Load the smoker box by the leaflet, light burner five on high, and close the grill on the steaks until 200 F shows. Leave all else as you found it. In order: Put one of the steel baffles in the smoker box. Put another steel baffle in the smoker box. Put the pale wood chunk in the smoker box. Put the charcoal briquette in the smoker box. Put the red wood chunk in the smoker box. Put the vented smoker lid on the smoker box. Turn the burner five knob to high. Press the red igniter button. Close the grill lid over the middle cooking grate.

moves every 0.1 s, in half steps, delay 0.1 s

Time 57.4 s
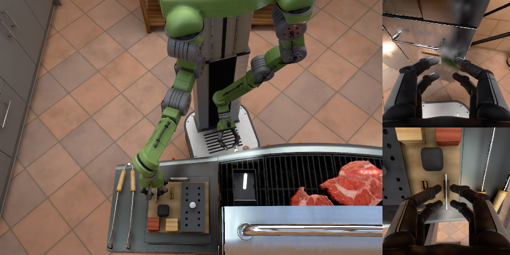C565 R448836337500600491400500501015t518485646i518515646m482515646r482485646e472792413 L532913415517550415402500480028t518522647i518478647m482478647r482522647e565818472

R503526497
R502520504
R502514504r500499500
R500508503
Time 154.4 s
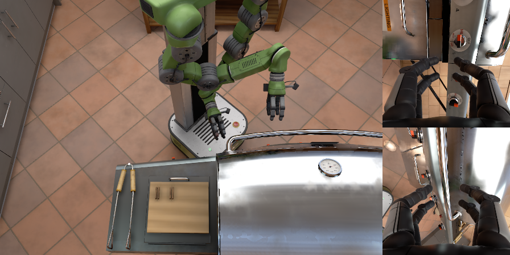C565 R574822415500571429499429429052t518466647i518534647m482534647r482466647e502805453 L518889422524500403501400500028t519522646i518478647m482478646r482521647e538826510

hold
hold
hold
hold
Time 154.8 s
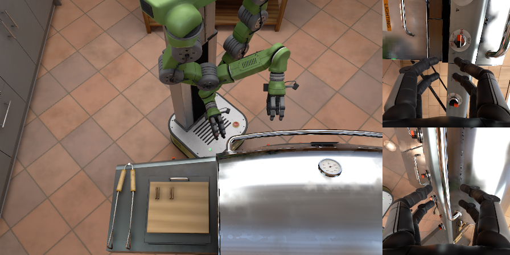C565 R574822415500571429499429429052t518466647i518534647m482534647r482466647e502805453 L518889422524500403501400500028t519522646i518478647m482478646r482521647e538826510

hold
hold
hold
hold
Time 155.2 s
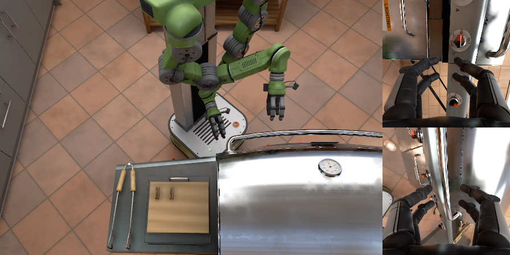C565 R574822415500571429499429429052t518466647i518534647m482534647r482466647e502805453 L518889422524500403501400500028t519522646i518478647m482478646r482521647e538826510

hold
hold
hold
hold
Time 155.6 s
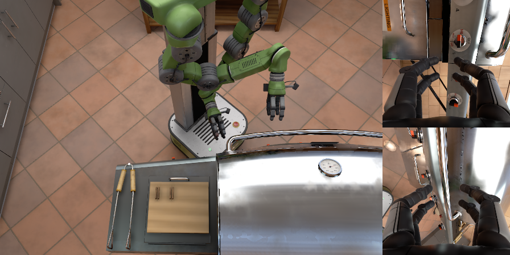C565 R574822415500571429499429429052t518466647i518534647m482534647r482466647e502805453 L518889422524500403501400500028t519522646i518478647m482478646r482521647e538826510

hold
hold
hold
hold
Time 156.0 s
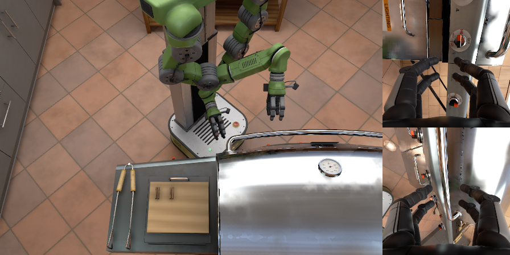C565 R574822415500571429499429429052t518466647i518534647m482534647r482466647e502805453 L518889422524500403501400500028t519522646i518478647m482478646r482521647e538826510

hold
hold
hold
hold
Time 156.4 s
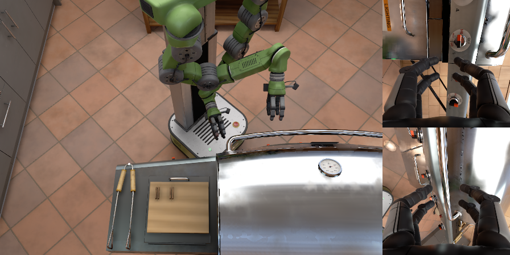C565 R574822415500571429499429429052t518466647i518534647m482534647r482466647e502805453 L518889422524500403501400500028t519522646i518478647m482478646r482521647e538826510

hold
hold
hold
hold
